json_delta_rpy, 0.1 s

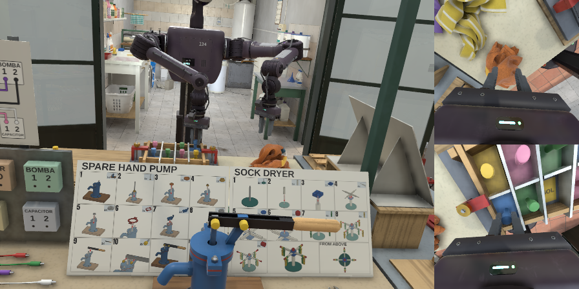R 430 15 112, 0 -1 -100, -27 -96 1, 20. L 485 324 195, 0 0 -100, -77 -64 0, 38. Base. Camera 1979 -73 664, -93 11 -34, 9 99 8

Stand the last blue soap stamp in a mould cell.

{"right": {"position": {"x": -0.1, "y": 0.2, "z": -3.6}, "grip": 0.00}}
